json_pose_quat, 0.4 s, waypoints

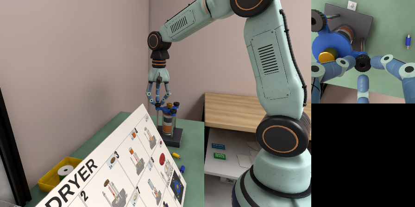R 389 -187 184, 0 0 -100, 97 -24 0, 25, tips 0 -21 147, 18 10 147, -18 10 147. Base. Camera 203 543 448, 24 -91 -35, -96 -27 3
{"arm": {"position": [0.389, -0.187, 0.184], "rotation": [0.001, 0.786, 0.618, 0.000], "gripper": 0.025, "thumb": [0.000, -0.021, 0.147], "index": [0.018, 0.010, 0.147], "middle": [-0.018, 0.010, 0.147]}, "base": [0.000, 0.000, 0.000]}

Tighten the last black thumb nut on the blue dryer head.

{"arm": {"rotation": [-0.001, 0.411, 0.912, -0.002], "gripper": 0.016, "thumb": [0.000, -0.015, 0.145], "index": [0.011, 0.006, 0.144], "middle": [-0.012, 0.006, 0.144]}}
